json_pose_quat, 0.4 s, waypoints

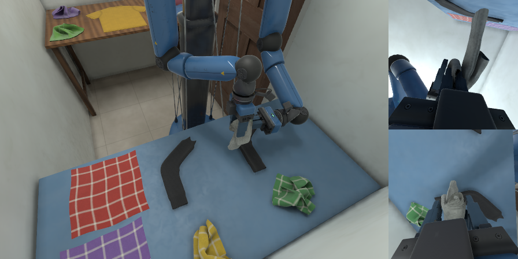R 395 -61 905, 17 -3 -99, -97 16 -17, 53. L 390 -30 906, -16 -99 1, 99 -16 0, 9. Base. Camera 718 -380 1444, -55 25 -79, 39 92 2
{"right": {"position": [0.395, -0.061, 0.905], "rotation": [0.056, -0.646, 0.758, -0.065], "gripper": 0.053}, "left": {"position": [0.390, -0.030, 0.906], "rotation": [0.458, 0.537, 0.456, -0.542], "gripper": 0.009}, "base": [0.000, 0.000, 0.000]}

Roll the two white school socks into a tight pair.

{"right": {"position": [0.391, -0.060, 0.902], "rotation": [0.058, -0.646, 0.758, -0.067], "gripper": 0.044}, "left": {"position": [0.390, -0.030, 0.905], "rotation": [0.518, 0.585, 0.394, -0.484], "gripper": 0.005}, "base": [0.000, 0.000, -0.001]}
